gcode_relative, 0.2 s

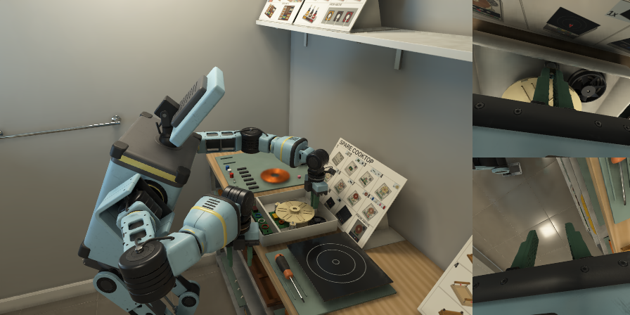R 351 -306 152, 0 1 -100, 100 4 0, 44. L 647 149 51, -1 0 -100, 31 -95 0, 8. Base. Camera 395 -1115 855, -5 91 -42, 100 3 -4

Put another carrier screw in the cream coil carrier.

T2 G91 G1 X0.3 Y0.2 Z-0.2 A0.0 B-0.2 C0.0 S19.8
